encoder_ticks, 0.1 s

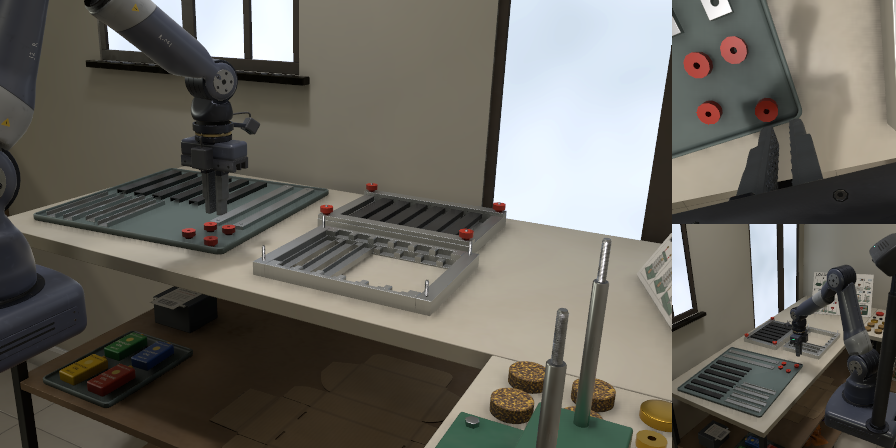R joints 18 29 99 0 52 -20, 437 -125 84, -1 0 -100, 4 -100 0, 13. Torso joints 511. Base. Camera -505 -889 445, 83 46 -31, 49 -87 1
2255,2381,3171,2043,2643,1819,13,511,0,0,2048

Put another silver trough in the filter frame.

2168,2361,3202,2046,2630,1896,13,511,0,0,2048
